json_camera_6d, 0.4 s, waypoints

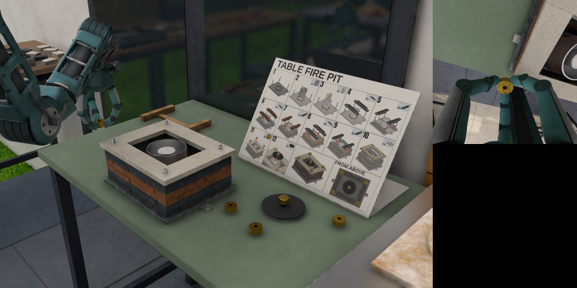R -298 -58 1147, 2 90 44, 52 37 -77, 23, tips 0 -20 151, 17 10 151, -17 10 151. Base. Camera 603, -2 -90 -44
{"arm": {"position": [-0.298, -0.058, 1.147], "rotation": [0.857, -0.245, 0.454, 0.515, 0.371, -0.772], "gripper": 0.023, "thumb": [0.000, -0.020, 0.151], "index": [0.017, 0.010, 0.151], "middle": [-0.017, 0.010, 0.151]}, "base": [0.000, 0.000, 0.000]}

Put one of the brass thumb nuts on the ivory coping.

{"arm": {"position": [-0.265, -0.050, 1.104], "rotation": [0.679, -0.335, 0.653, 0.734, 0.284, -0.617], "gripper": 0.008, "thumb": [0.000, -0.004, 0.144], "index": [-0.003, -0.002, 0.140], "middle": [0.003, -0.002, 0.139]}, "base": [0.000, 0.000, 0.000]}
